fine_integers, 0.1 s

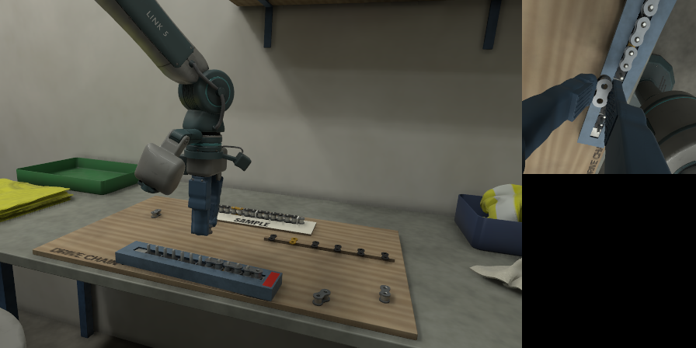R 351 -295 98, -4 1 -100, -99 15 5, 16. Base. Camera -247 -481 345, 97 13 -22, 14 -99 5
35135,-29488,9781,20249,-23673,-587,1608,0,0,0

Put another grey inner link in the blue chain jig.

32610,-28809,8161,19696,-24070,-718,1031,4,-1,0
